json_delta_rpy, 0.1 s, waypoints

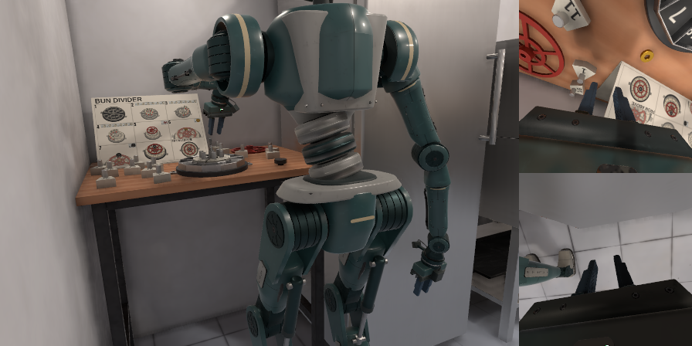R 77 -428 442, 24 2 -97, 7 -100 0, 30. L 653 124 991, 37 12 -92, -29 96 0, 30. Base. Camera -743 468 1131, 91 -35 -22, -36 -93 -4

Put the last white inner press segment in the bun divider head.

{"right": {"position": {"x": 0.2, "y": 0.3, "z": 0.0}, "rotation": {"roll": 0.1, "pitch": -0.2, "yaw": 0.1}}, "left": {"position": {"x": 69.1, "y": -37.6, "z": -24.1}, "rotation": {"roll": 2.7, "pitch": -8.6, "yaw": -7.9}}, "base": {"forward": -0.1, "left": 0.0, "turn_left": 0.0}}
